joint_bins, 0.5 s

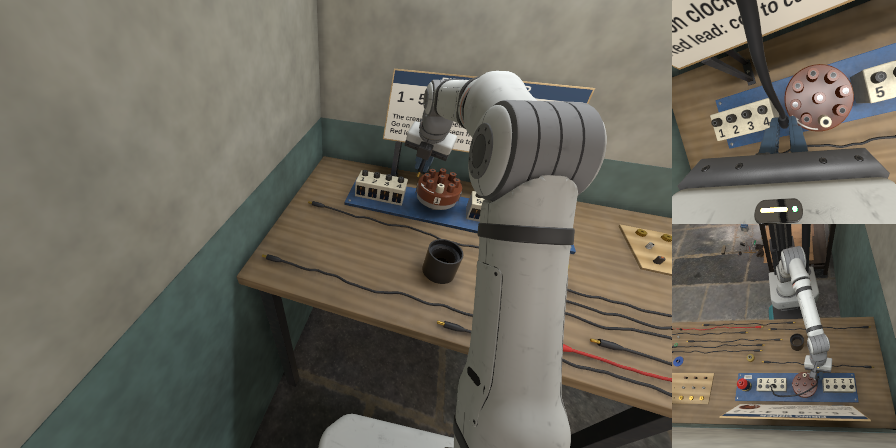R joints -7 33 74 -2 52 27, 748 80 159, 35 1 -94, -30 -95 -12, 13. Torso joints 362. Base. Camera 5 167 599, 72 15 -68, 21 -98 0

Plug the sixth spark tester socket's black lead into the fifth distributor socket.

142 124 150 92 53 106 0 128 128 128 128
